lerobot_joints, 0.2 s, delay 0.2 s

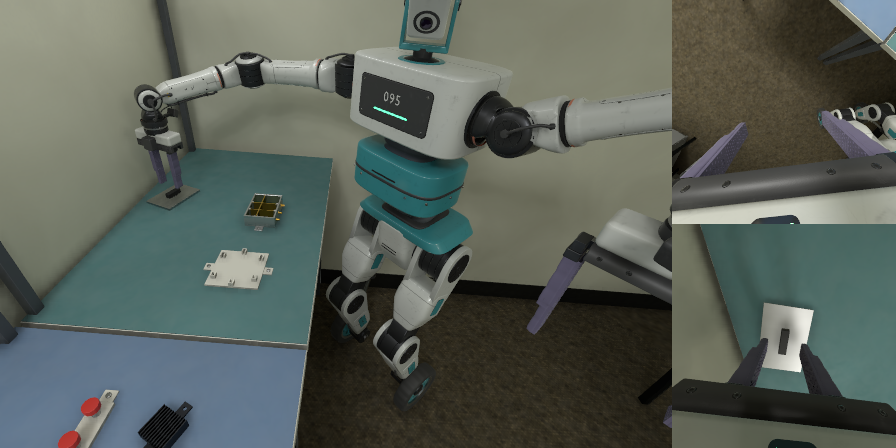R joints 84 61 -97 54 -86 79 -34, 508 -556 59, 0 0 -100, -46 89 0, 55. L joints 8 117 -6 95 117 -90 2, 352 529 280, 0 0 -100, 0 -100 0, 128. Torso joints 368. Base. Camera 730 492 608, -54 -60 -59, -77 64 6
{"right_j1.pos": 84.4, "right_j2.pos": 60.7, "right_j3.pos": -96.6, "right_j4.pos": 54.2, "right_j5.pos": -85.6, "right_j6.pos": 79.3, "right_j7.pos": -34.1, "right_grip.pos": 43, "left_j1.pos": 7.5, "left_j2.pos": 116.9, "left_j3.pos": -6.4, "left_j4.pos": 94.8, "left_j5.pos": 116.7, "left_j6.pos": -89.6, "left_j7.pos": 1.5, "left_grip.pos": 100, "t1.pos": 367.6, "forward.pos": 0.0, "left.pos": 0.0, "turn_left.pos": 0.0}

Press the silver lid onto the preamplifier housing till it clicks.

{"right_j1.pos": 82.0, "right_j2.pos": 59.6, "right_j3.pos": -96.5, "right_j4.pos": 52.5, "right_j5.pos": -85.1, "right_j6.pos": 77.0, "right_j7.pos": -34.8, "right_grip.pos": 43, "left_j1.pos": 7.5, "left_j2.pos": 116.9, "left_j3.pos": -6.4, "left_j4.pos": 94.8, "left_j5.pos": 116.7, "left_j6.pos": -89.6, "left_j7.pos": 1.5, "left_grip.pos": 100, "t1.pos": 367.6, "forward.pos": 0.0, "left.pos": 0.0, "turn_left.pos": 0.0}
